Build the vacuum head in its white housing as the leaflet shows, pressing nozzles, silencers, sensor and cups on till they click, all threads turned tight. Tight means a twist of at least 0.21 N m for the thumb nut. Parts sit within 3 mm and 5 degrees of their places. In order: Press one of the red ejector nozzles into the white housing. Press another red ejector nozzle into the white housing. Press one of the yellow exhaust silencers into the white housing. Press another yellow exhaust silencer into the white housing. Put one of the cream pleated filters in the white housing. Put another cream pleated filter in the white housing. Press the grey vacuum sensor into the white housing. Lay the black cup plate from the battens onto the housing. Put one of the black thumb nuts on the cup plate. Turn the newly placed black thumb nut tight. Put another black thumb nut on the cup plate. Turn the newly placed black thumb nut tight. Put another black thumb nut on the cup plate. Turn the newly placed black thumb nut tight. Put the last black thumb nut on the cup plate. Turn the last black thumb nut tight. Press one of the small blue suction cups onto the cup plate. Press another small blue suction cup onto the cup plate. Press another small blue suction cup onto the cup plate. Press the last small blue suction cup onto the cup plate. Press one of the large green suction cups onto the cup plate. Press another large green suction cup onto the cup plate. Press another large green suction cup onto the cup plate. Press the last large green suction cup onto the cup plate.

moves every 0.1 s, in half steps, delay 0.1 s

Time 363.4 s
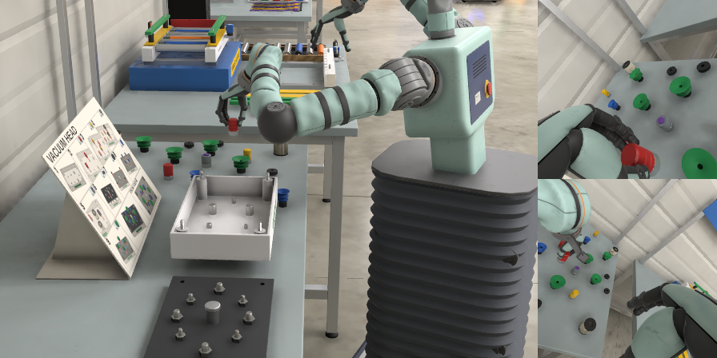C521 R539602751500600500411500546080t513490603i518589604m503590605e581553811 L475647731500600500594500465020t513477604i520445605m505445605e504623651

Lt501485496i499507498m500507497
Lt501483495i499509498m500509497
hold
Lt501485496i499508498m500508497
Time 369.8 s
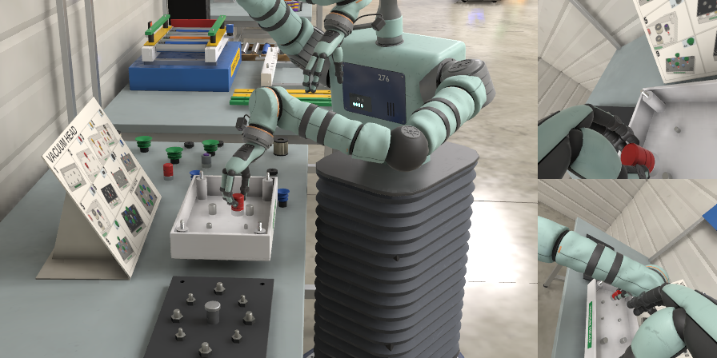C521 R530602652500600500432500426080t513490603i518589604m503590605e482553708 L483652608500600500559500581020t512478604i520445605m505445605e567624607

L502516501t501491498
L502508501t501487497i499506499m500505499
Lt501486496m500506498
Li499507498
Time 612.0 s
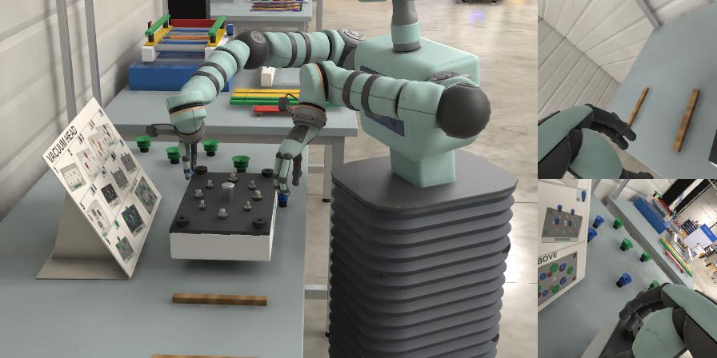C521 R453655659499600500503500600040t513512604i520566605m506564605e486592698 L509633580500600500547500588038t513486605i520435606m505435605e581589558

R529498518m499508501
R539498512m498503500
R540498503m499498500
R539498495m500494499
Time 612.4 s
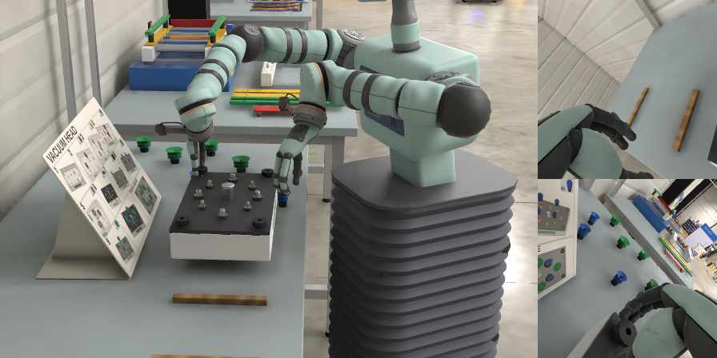C521 R459655661499600500503500600046t513512604i521568605m505573606e484589703 L509632580500600500547500588038t513486605i520435606m505435605e582589558

R530498488m500494499
R519498485i499495500
R510498480i499494500
R503498477i499493500
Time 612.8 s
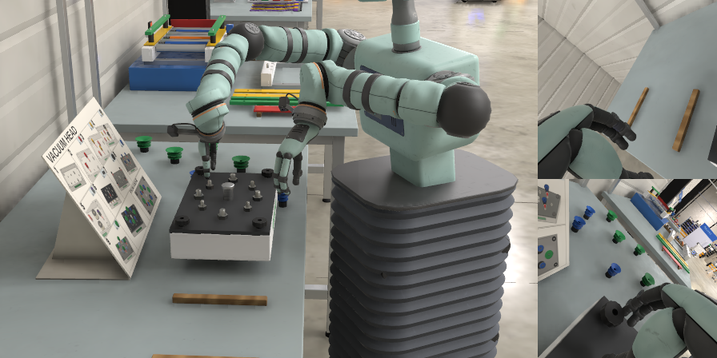C521 R464655659499600500503500600045t513512604i520571605m505567605e486590700 L509632580500600500547500588038t513486605i520435606m505435605e582589558

R493498480i500491499
R485498483
R473496489i501493499
R464498498i502498500
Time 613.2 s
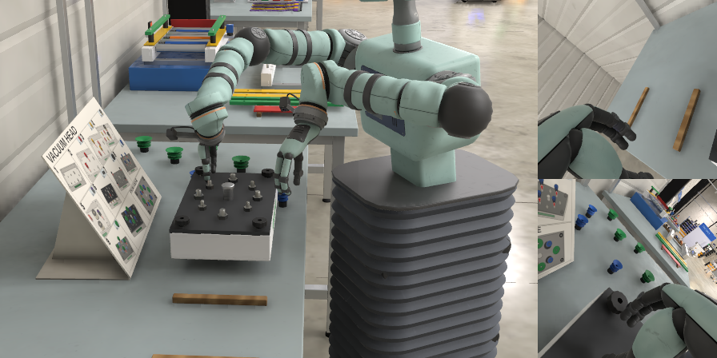C521 R463655654500600500504500600040t513512604i519563604m505567605e489592695 L509632580500600500547500588038t513486605i520435606m505435605e581589558

R462498506i502501501
R463498512i501504501
R471500518i500504500
R482502524m502507502
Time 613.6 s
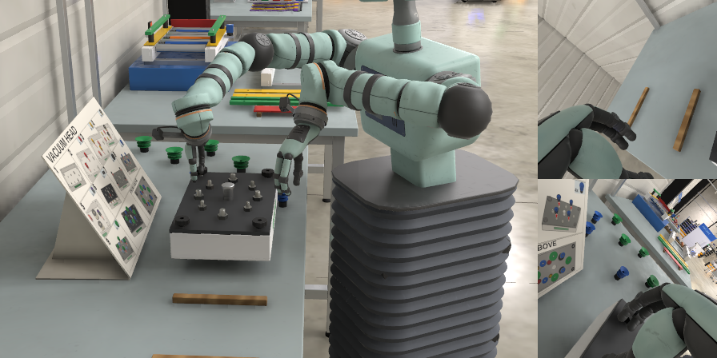C521 R455655654500600500504500600037t513512604i520564605m504561604e490594693 L509632579500600500547500588038t513486605i520435606m505435605e581589558

R492502527i500502500m502509502
R499502527m502511502
R509502527m501513503e480500525
R519500525m500513503e481500528
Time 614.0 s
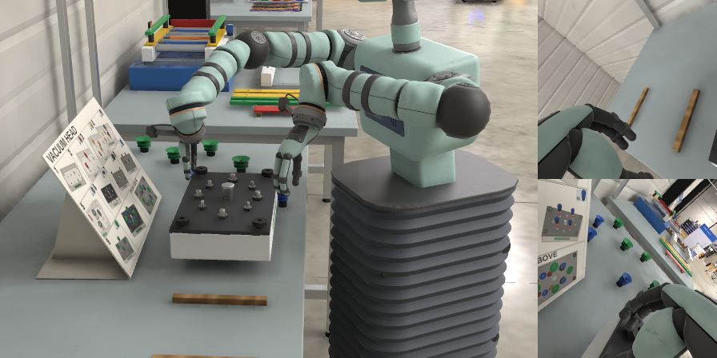C521 R453655659500600500503500600040t513512604i520567605m507563604e486592698 L509633580500600500547500588038t513486605i520435606m505435605e581589558

R529498518
R536496512m499503500
R523498515m499496499
R510500520m499494499
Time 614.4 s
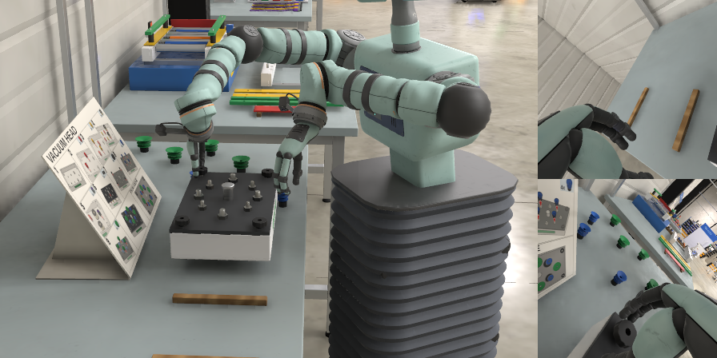C521 R459655662499600500503500600045t513512604i520567605m506573606e484590704 L509632580500600500547500588038t513486605i520435606m505435605e582589558

R502500517
hold
Rm500498500
hold
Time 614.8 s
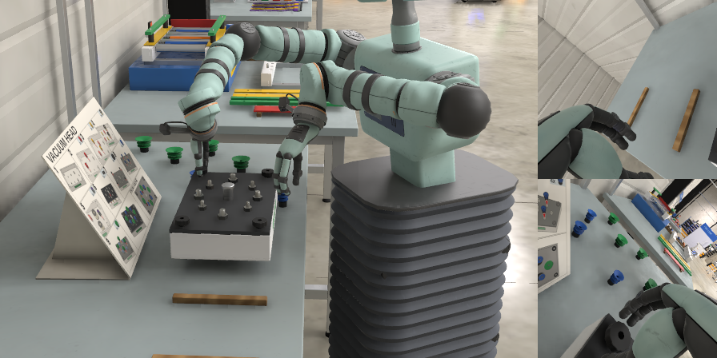C521 R459656664499600500503500600042t513512604i520567605m506568606e483590706 L509632580500600500547500588038t513486605i520435606m505435605e582589558

R503498502500492500500
R502498504500454500500
R502496501500422500500
R508496493500442500500
